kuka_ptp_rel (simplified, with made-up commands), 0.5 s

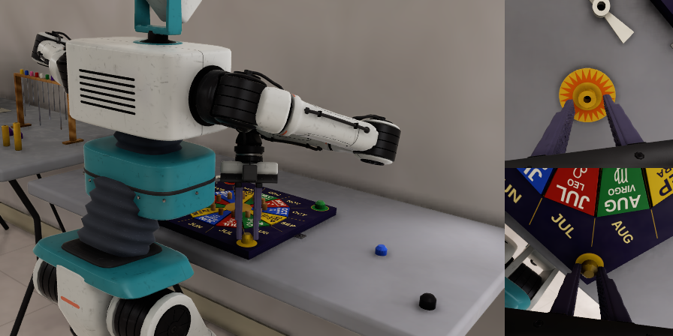R joints 70 35 -94 137 -96 100 62, 193 -157 44, -24 -20 -95, 67 -75 -1, 26. L joints 106 72 -122 109 89 -72 -2, 405 379 52, 0 0 -100, -62 -79 0, 48. Torso joints 296. Base. Camera -773 -906 573, 76 58 -29, 62 -79 4

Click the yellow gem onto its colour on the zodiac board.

R: PTP_REL {A1 -1.20, A2 0.23, A3 -1.26, A4 -0.91, A5 -2.22, A6 -0.80, A7 -1.00}
R: GRIP(0.0)
L: PTP_REL {A1 -0.02, A2 -0.18, A3 0.02, A4 -0.10, A5 0.07, A6 -0.05, A7 0.06}
